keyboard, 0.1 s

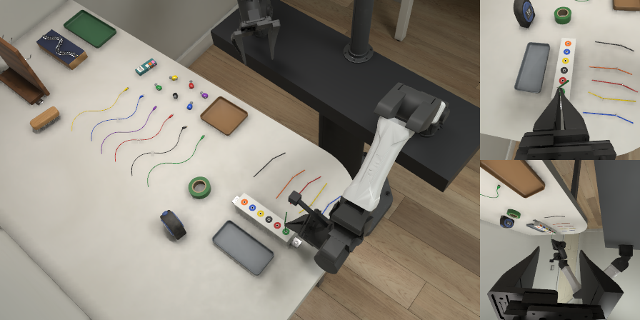R -79 1009 942, 15 56 -81, 97 6 22, 75. L -22 1106 475, -58 76 31, 46 -1 89, 2. Camera 1190, -11 85 52, 99 13 0

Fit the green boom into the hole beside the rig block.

L> z40
